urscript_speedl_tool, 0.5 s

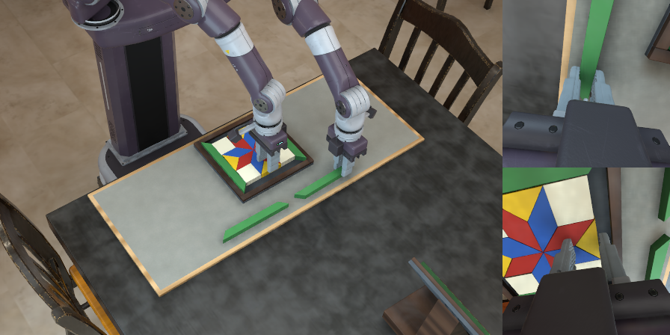R 82 1441 1165, 4 100 -5, 58 -6 -81, 34. L 273 1457 1163, 2 100 -6, -59 6 80, 19. Base. Camera 1488, 2 78 62, 100 -3 0

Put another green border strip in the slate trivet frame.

speedl(in_tool([-0.010, 0.008, -0.028, 0.00, 0.00, 0.00]), a=5) # right
rq_move(162) # right
speedl(in_tool([0.001, -0.002, -0.040, 0.00, 0.00, 0.00]), a=5) # left
rq_move(221) # left
set_base([0.000, 0.000, 0.000])
